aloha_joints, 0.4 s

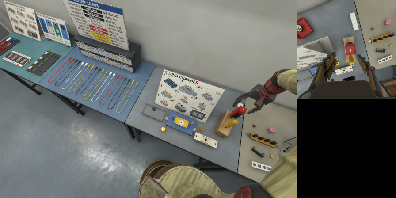R joints 2 18 29 83 0 50 1, 640 -16 266, 0 0 -100, -4 -100 0, 75. Torso joints 314. Base. Camera 31 231 987, 38 29 -88, 61 -79 0
[0.030, 0.310, 0.510, 1.446, 0.006, 0.872, 0.011, 0.57, 0.314, 0.000, 0.000, 0.000]

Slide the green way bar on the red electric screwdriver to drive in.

[0.055, 0.357, 0.500, 1.400, -0.006, 0.879, -0.085, 0.57, 0.314, 0.000, 0.000, 0.000]
